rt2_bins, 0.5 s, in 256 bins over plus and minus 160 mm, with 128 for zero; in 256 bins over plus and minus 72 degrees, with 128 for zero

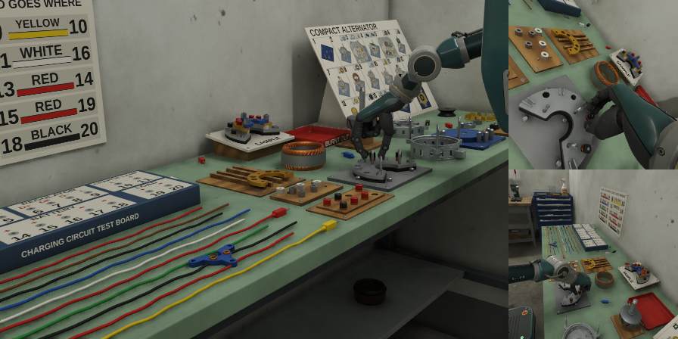R 526 -333 34, -1 0 -100, 93 37 0, 20, tips 15 29 125, 24 64 125, 6 64 126, -10 41 64, -22 40 57. Base. Camera -178 815 368, 66 -71 -27, -74 -67 -4

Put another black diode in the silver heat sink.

0 127 131 147 128 128 128 200 128 128 128 128 128 128 128 129 128 128 128 129 129 127 130 128 128 128
